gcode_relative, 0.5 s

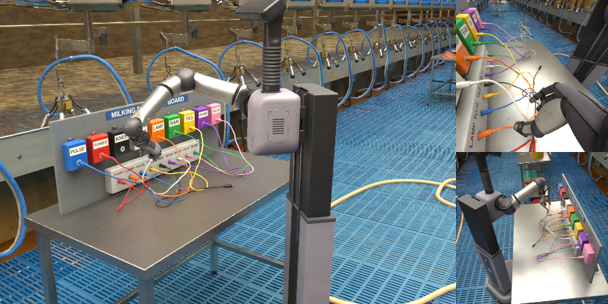R 480 -204 990, 25 -63 -73, -96 -5 -28, 28, tips 13 11 105, 13 68 105, 5 36 62, -8 34 56. Base. Camera 462 1507 1530, -16 -94 -30, -99 17 0

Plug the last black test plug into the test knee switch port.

G91 G1 X-103.8 Y-30.8 Z-30.9 A0.6 B5.4 C-30.9 S28.2
